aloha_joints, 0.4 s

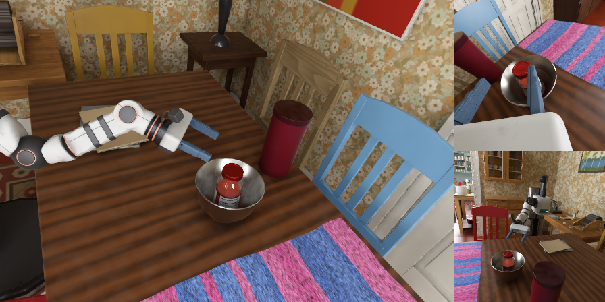R joints 34 28 81 -13 -56 -144, 602 -490 227, 74 -58 -34, -62 -79 0, 86. Torso joints 681. Camera 314 -978 719, 45 63 -63, 87 -47 15
[0.594, 0.494, 1.413, -0.220, -0.978, -2.505, 0.90, 0.681]

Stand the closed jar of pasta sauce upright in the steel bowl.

[0.597, 0.493, 1.404, -0.221, -0.971, -2.505, 0.90, 0.681]
